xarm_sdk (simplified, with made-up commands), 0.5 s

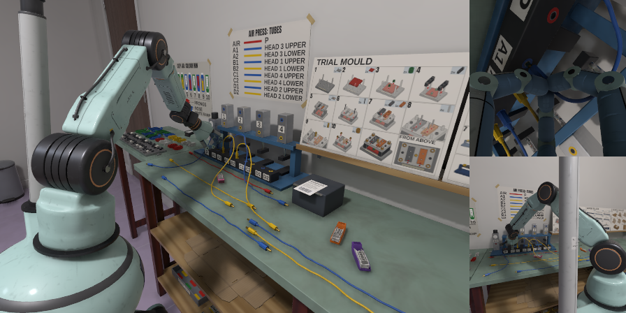R 582 359 84, 72 2 -69, 69 0 72, 1, tips 0 -8 130, 8 3 133, -9 3 133. Base. Camera -111 -610 438, 60 73 -34, 77 -64 -2
arm.set_servo_cartesian([582.3, 359.1, 83.8, 133.6, -0.8, 90.8])
arm.set_gripper_position(8)
arm.move_thumb(0.0, -7.8, 129.6)
arm.move_index(8.4, 2.6, 132.9)
arm.move_middle(-8.9, 2.8, 132.6)
base.move(0.0, 0.0, 0.0)

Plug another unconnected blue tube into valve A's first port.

arm.set_servo_cartesian([582.2, 359.0, 72.1, 133.7, -0.8, 90.8])
arm.set_gripper_position(0)
arm.move_thumb(0.0, -2.3, 126.5)
arm.move_index(-5.0, -2.8, 122.3)
arm.move_middle(4.3, -2.2, 122.6)
base.move(-0.1, -0.2, 0.0)
